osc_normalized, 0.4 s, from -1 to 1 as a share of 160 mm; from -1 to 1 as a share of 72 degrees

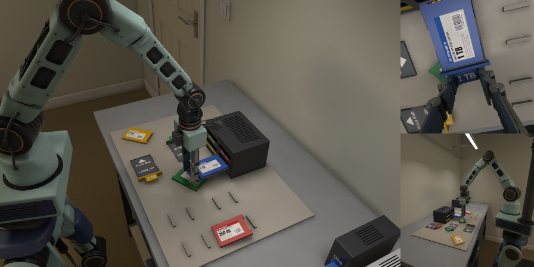R 462 42 75, 0 0 -100, 32 -95 0, 39. Base. Camera 341 -728 846, 15 77 -62, 98 -19 1

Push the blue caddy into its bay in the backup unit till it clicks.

[0.046, 0.036, -0.002, -0.004, -0.001, -0.023, 0.57, 0.000, 0.000, 0.000]
